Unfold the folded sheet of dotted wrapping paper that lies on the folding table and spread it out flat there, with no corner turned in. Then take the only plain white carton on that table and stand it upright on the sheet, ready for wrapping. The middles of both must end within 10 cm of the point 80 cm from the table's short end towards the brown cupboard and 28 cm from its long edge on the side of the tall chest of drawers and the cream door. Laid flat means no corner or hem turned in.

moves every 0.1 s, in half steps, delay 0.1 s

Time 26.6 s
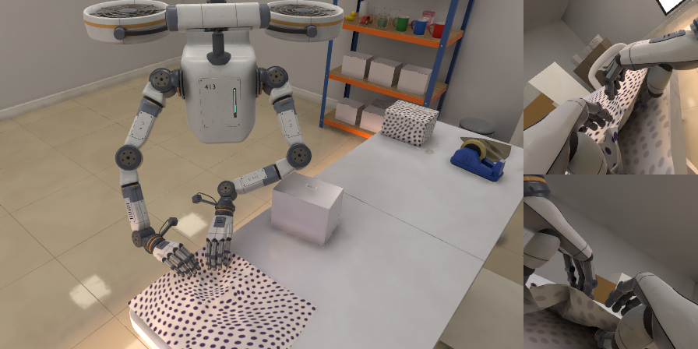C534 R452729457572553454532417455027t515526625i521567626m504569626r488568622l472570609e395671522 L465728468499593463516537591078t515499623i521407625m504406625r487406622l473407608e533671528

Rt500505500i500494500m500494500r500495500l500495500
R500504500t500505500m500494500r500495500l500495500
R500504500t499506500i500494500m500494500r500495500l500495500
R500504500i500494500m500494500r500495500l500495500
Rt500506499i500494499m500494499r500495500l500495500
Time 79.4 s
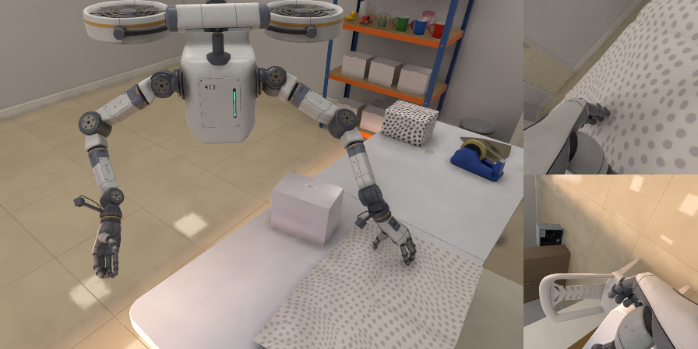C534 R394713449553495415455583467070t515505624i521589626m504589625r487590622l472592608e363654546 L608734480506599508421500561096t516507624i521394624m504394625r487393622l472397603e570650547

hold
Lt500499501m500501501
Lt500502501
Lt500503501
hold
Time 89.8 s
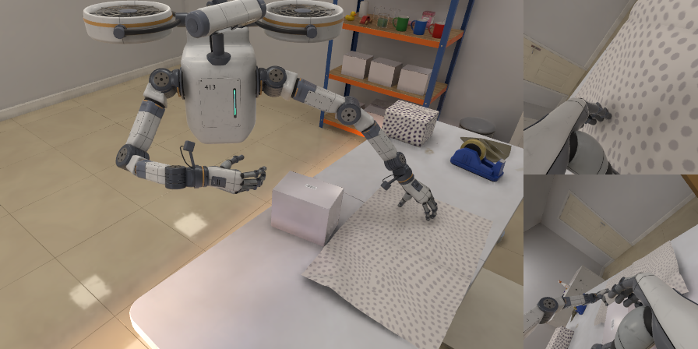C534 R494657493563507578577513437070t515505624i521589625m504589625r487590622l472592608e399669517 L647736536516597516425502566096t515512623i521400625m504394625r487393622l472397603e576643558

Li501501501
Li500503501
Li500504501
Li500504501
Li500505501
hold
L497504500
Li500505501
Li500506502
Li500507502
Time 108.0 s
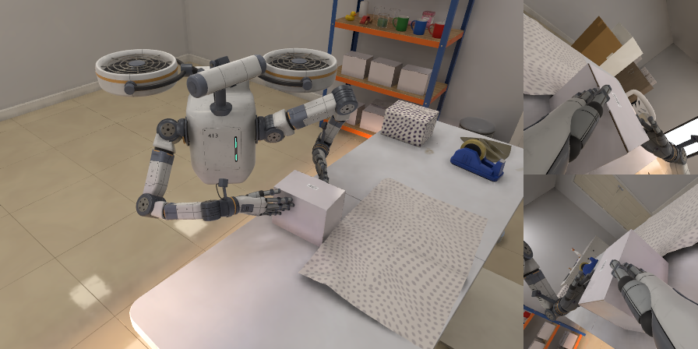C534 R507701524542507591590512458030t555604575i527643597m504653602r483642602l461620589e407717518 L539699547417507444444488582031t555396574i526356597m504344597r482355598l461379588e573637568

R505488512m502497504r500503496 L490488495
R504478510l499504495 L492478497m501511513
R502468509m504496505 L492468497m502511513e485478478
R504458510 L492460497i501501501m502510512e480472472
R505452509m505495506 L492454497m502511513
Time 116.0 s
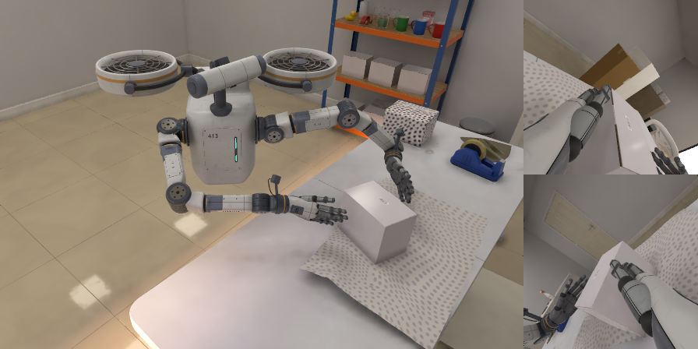C534 R553699511572507569569512428029t555604575i527643597m504652603r483641603l461620588e437695502 L609696530424507436435488575028t555396574i527356597m505351606r482355598l461379587e579654574

R424482461499506499500 L486472574500486500500
R421482458500506500500 L484472577499488501500m500499499e491472519
R420482456500508500500 L486476564499492501500e492482512
R417482456500508500500 L491486535
R417482454500508500500e422502512 L498498510501500501500
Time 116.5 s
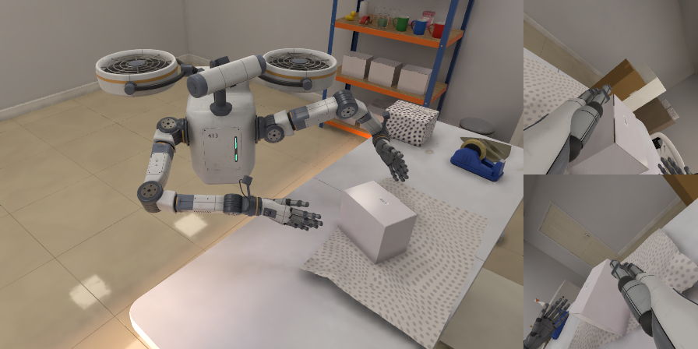C534 R530694498577507563562512423030t555604575i527643597m505654602r483642601l461621588e411692499 L606689548433507426426488566030t555396574i527356597m505346602r482355598l461379587e576645576

R420484456500508500500e428504516
R428486463500506500500e441506518
R460492480e468506513
R489496494e491504505 L500500500
Rr500499500e503502500
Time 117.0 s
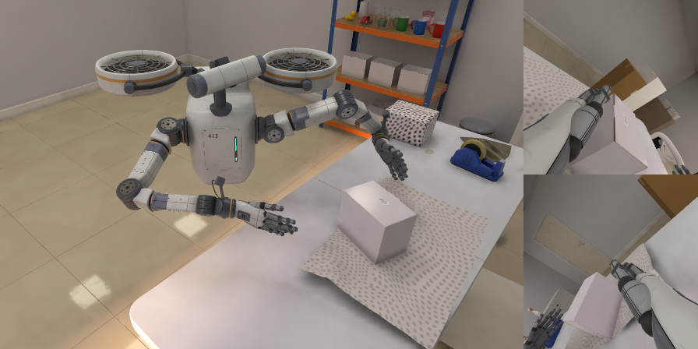C534 R516691491580507560559512420030t555604575i527643597m505654602r483642601l461621588e399693502 L607689548433506426426488566030t555396574i527356597m505346602r482355598l461379587e576645576

Rr499503496
hold
R501504499496500501500 L489502502
R500512494485496508500 L457510509503500500500
R500520492475492514500r500503496 L431516517504498502500e491474481
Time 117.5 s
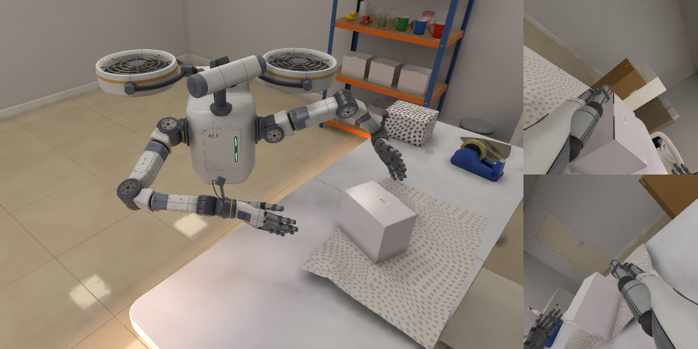C534 R516692490579512560560510420030t555604575i527643597m505654602r482642601l461621588e400692502 L602690549433507427426487566030t555396574i527356597m505346602r482355598l461379587e575643575

R500522492469490517500 L420518519504496502500e494480473
R502522490468488518500 L418520517506498503500
R502522490469488517500 L417522516506500503500
R500522492469490517500 L419524514504500502500
R500524492468490518500 L419528509504502502500
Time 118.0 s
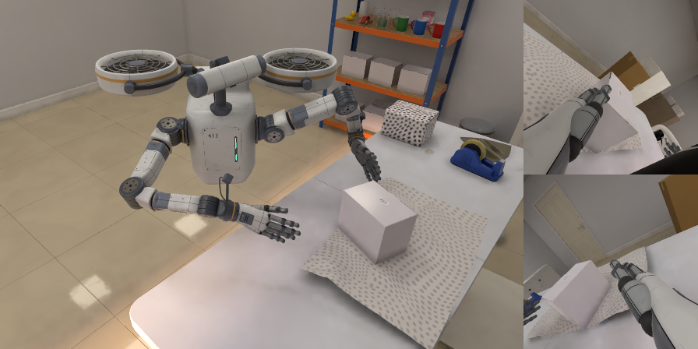C534 R516699488568541561567498426030t555604575i527643597m505654602r483642601l461621588e403688499 L581695553435509425425482563030t555396574i527356597m505346602r482355598l461379587e574639571

R502524493468490518500 L421530502503504500500
R502524493469488517500 L421536496503506500500
R503524492471490518500 L423538492503506500500e504510510
R508524490469492520500 L424538488503508500500e503510516
R515524492469494517500 L433534483
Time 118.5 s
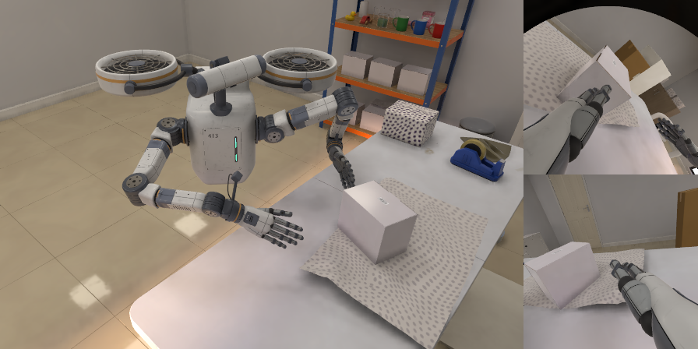C534 R516706485555565552574491434030t555604575i527643597m505654602r483642601l461621588e406684497 L561703552432510427427481566030t555396574i527356597m505346602r482355598l461379587e574640572

R520524490469496517500 L449532471500506500500
R527524489469500520500 L468526459500506500500
R533526486469502520500l500499500 L483522451501506499500
R536526486468504518500 L493518447
R536526486468504518500 L501512453500502500500
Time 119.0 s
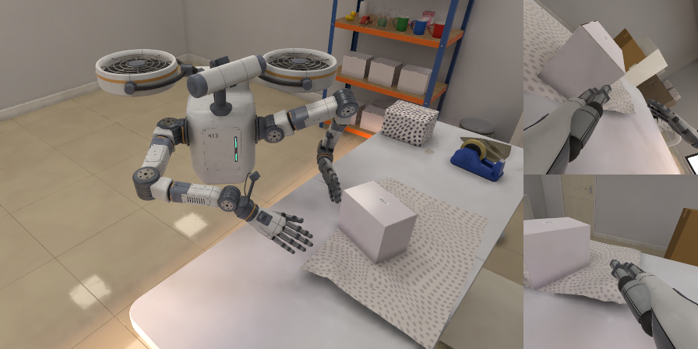C534 R523715481539588529578486439030t555604575i527643597m505654602r483642601l461619590e418675494 L550711541428510432431480570030t555396574i527356597m505346602r482355598l461379587e575642573

R536526486468504518500l499504495 L506508462500502500500
R536528486469504520500 L513504475
R538528485468502518500 L516500482
R538528485468502518500e563502510 L518500487
R532524487472504517500e555514513 L518500487
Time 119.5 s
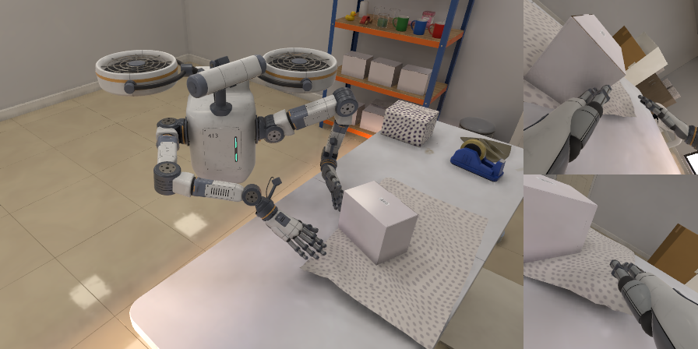C534 R532723475522597500579482442030t555604575i527643597m505654602r483642601l461621588e434671495 L553712534427510433432480571030t555396574i527356597m505346602r482355598l461379587e575641573

R516514494484502509500 L518500487
R504504499 L518498487
L518500487
L518500487
L518500487
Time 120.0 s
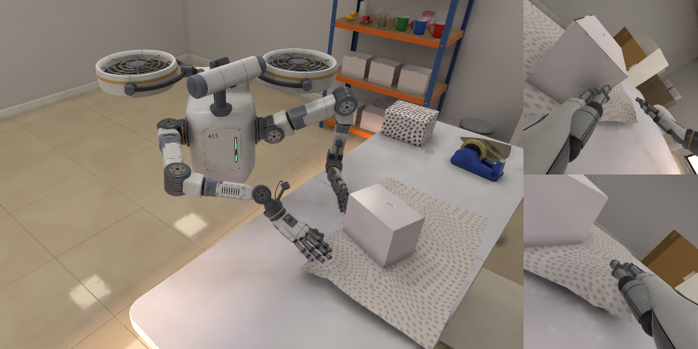C534 R534724474518598493580481443030t555604575i527643597m505654602r483642601l461621588e438673496 L558712530427510433432480571030t555396574i527356597m505346602r482355598l461379587e574640573

L516498485
L516500485
L518500487
L518500487
L518500487
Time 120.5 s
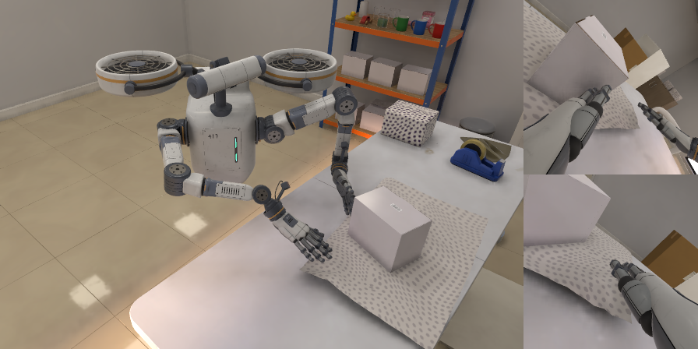C534 R534724474518598493580481443030t555604575i527643597m505654602r483642601l461621588e438673496 L562712527427510433432480571030t555396574i527356597m505346602r482355598l461379587e574640573

L518500487
L513500488e502500493
L507500493
L503500497
hold
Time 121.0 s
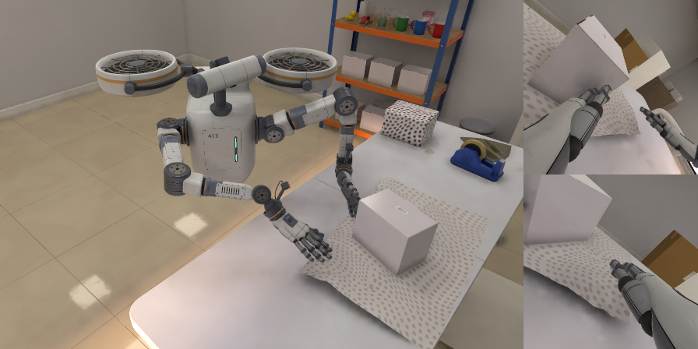C534 R534724474518598493580481443030t555604575i527643597m505654602r483642601l461621588e438673496 L565712524427510432432480571030t555396574i527356597m505346602r482355598l461379587e574640572

hold
hold
hold
hold
R519516491499500499500e518528508 L488500516
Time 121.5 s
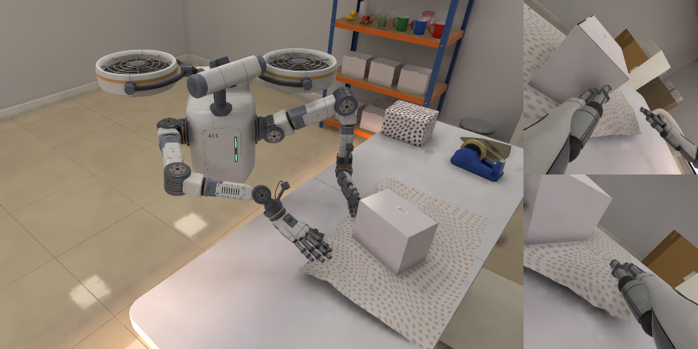C534 R534724474518598493580481443030t555604575i527643597m505654602r483642601l460621588e438673496 L565712524427510432432480570030t555396574i527356597m505346602r482355598l461379587e574640572

R535534482497500497500l500499500e533558519 L477500534
R542544481497502497500e543558526 L475494544
R542544481496502496500e548538526 L479486549497502500500
R542542481l499504495e550526528 L490476552e499496490
R538540482497500497500r500499500 L500466554494504500500e498494486
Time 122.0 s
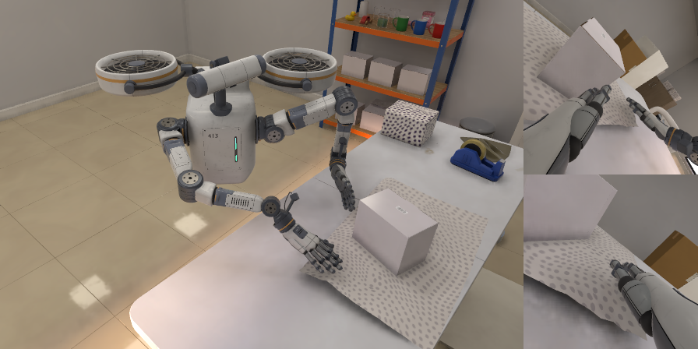C534 R545735469521597491579478443030t555604575i527643597m505654602r483642601l461619590e449684503 L561709536427510432432481571030t555396574i527356597m505346602r482355598l461379587e574639571

R526536487497500497500r500503496 L506458557493504498500e499496487
R512532492497500497500 L508454560493504498500
R502528496497500497500 L508454560493504498500
R496526498 L509458554493506501500
R493526498499500499500 L505474533496504501500
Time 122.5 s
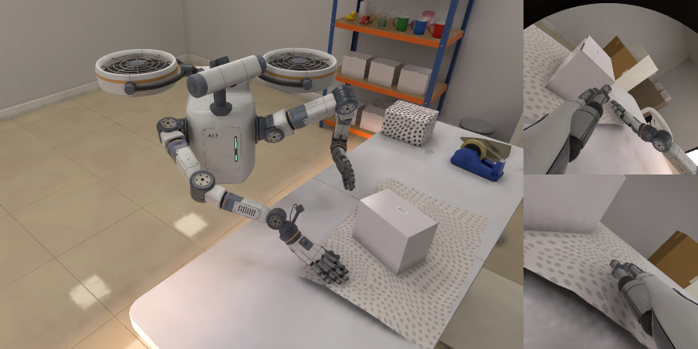C534 R548743468523597489579475443030t555604575i527643597m505654602r483642601l461621588e455688507 L563697551425508434433487573030t555396574i527356597m505346602r482355598l461379587e573638570

R492524500
R486516502r500499500
R481506506499500499500r499503496
R477502507
R476502509r499505493
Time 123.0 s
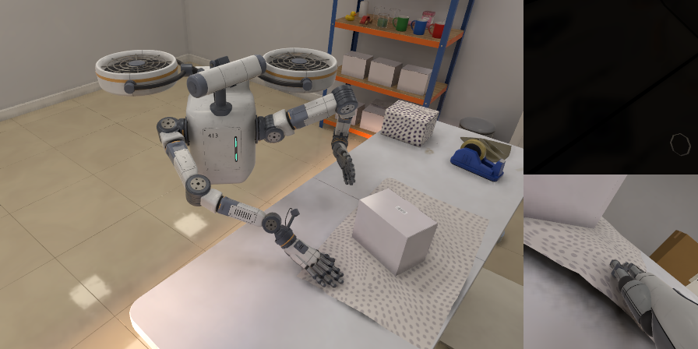C534 R544746469524596489578474444030t555604575i527643597m505654602r483641602l460621588e449691505 L563696553425507434434487574030t555396574i527356597m505346602r482355598l461379587e573638570

R476500509r500504495 L500500500
R475500512r500499500
R474500510
R476500509r500503496
R476500509
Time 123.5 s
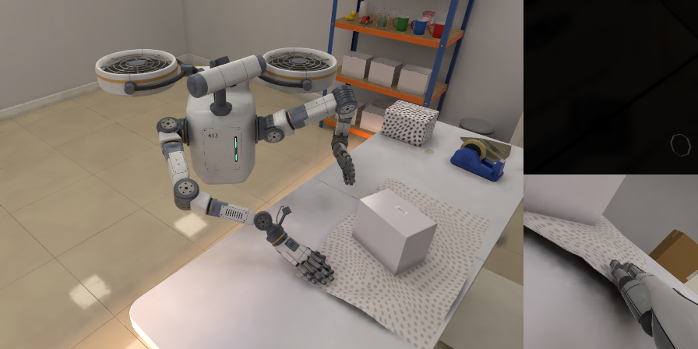C534 R537746471524596489578474444030t555604575i527643597m505654602r483640604l460621588e441693502 L563696553425507434434487574030t555396574i527356597m505346602r482355598l461379587e573638570

R475498512
R477498510r499504495
R476500509
R474500510r500499500
R474496510r500503496
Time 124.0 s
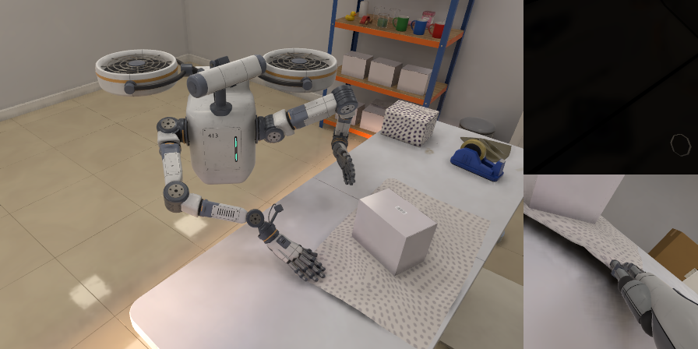C534 R530746474524596489578474444030t555604575i527643597m505654602r483642602l460621588e433694500 L563696553425507434434487574030t555396574i527356597m505346602r482355598l461379587e573638570

R477488510r500503496
R478478509503502500500
R477464507
R477454507506500500500
R471452510507500499500
